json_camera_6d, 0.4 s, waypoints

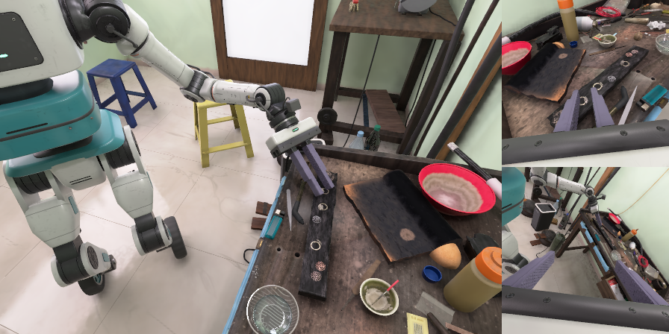R -468 19 423, 83 15 53, 50 19 -84, 128. L 173 49 680, 49 87 -10, -82 42 -40, 25. Camera 553, -4 -72 -69
{"right": {"position": [-0.468, 0.019, 0.423], "rotation": [0.228, -0.970, -0.088, 0.503, 0.194, -0.842], "gripper": 0.128}, "left": {"position": [0.173, 0.049, 0.680], "rotation": [0.303, -0.274, -0.913, -0.818, 0.417, -0.396], "gripper": 0.025}}

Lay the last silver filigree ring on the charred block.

{"right": {"position": [-0.468, 0.019, 0.423], "rotation": [0.228, -0.970, -0.088, 0.503, 0.194, -0.842], "gripper": 0.128}, "left": {"position": [0.173, 0.046, 0.677], "rotation": [0.302, -0.274, -0.913, -0.818, 0.418, -0.396], "gripper": 0.024}}
